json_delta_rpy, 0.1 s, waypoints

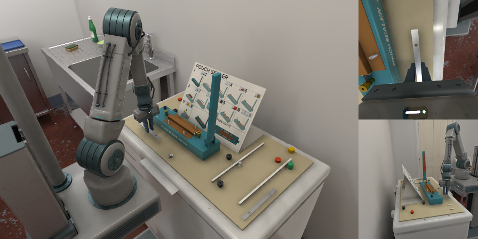R 360 247 49, 0 0 -100, -100 -1 0, 14. Base. Camera -73 -601 764, 48 66 -58, 78 -62 -6

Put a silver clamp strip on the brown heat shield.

{"arm": {"position": {"x": 34.4, "y": -50.4, "z": 37.5}, "rotation": {"roll": 0.2, "pitch": 0.3, "yaw": 0.2}, "grip": 0.09}, "base": {"forward": -0.2, "left": 0.0, "turn_left": 0.0}}
